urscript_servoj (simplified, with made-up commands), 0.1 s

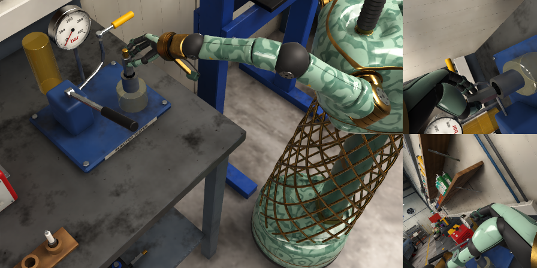R joints 158 70 52 112 -71 -19 93, 434 -144 366, 29 95 -8, 96 -28 9, 81, tips 13 -10 103, 18 89 104, 3 90 105. L joints 128 -2 28 59 3 -10 -96, 617 14 182, 83 17 -53, -18 98 3, 15, tips 14 -27 103, 21 -55 106, 5 -55 106. Torso joints 665. Camera 490 827 1011, -4 -58 -82, -100 4 2
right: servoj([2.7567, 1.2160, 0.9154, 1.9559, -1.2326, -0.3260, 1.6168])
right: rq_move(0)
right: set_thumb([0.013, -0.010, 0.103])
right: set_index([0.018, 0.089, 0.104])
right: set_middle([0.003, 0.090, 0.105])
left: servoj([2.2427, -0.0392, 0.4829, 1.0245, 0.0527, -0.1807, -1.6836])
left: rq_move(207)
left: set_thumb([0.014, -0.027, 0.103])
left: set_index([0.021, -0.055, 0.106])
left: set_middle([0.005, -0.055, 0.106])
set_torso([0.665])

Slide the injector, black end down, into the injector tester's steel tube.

right: servoj([2.7571, 1.2148, 0.9146, 1.9561, -1.2340, -0.3252, 1.6188])
left: servoj([2.2334, -0.0276, 0.4978, 1.0195, 0.0564, -0.1872, -1.6845])
left: rq_move(254)
left: set_thumb([0.014, -0.046, 0.095])
left: set_index([0.019, -0.045, 0.102])
left: set_middle([0.005, -0.045, 0.102])
